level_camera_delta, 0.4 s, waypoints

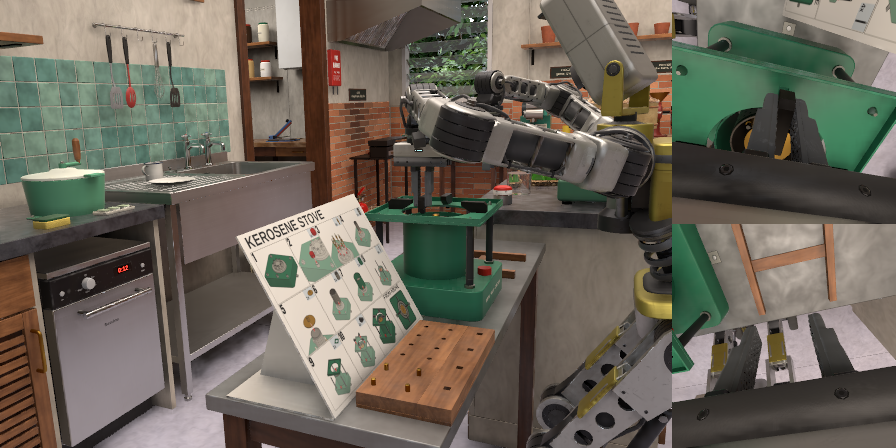R 394 166 1518, 0 100 0, 43 0 90, 45. L 175 201 1203, 0 100 0, -90 0 43, 13. Base. Camera 1207, -1 20 98, 100 4 0

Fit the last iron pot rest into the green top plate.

R500500500 L500513498500500500487
